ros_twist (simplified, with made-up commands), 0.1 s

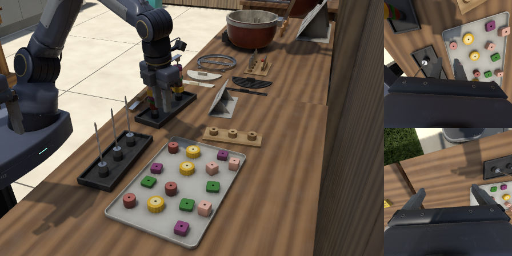R 422 -201 252, 0 0 -100, 0 100 0, 110. L 525 219 157, 2 5 -100, 96 -29 0, 26. Base. Camera 1011 -494 627, -41 74 -54, 88 48 0

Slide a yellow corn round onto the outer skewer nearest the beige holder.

right_twist: {linear: {x: -0.004, y: -0.002, z: 0.001}, angular: {x: 0.00, y: 0.00, z: 0.00}}
right_gripper: {position: 0.110}
left_twist: {linear: {x: 0.141, y: 0.035, z: -0.043}, angular: {x: 0.50, y: -0.37, z: -1.88}}
left_gripper: {position: 0.054}
cmd_vel: {linear: {x: 0.000, y: 0.000}, angular: {z: 0.00}}
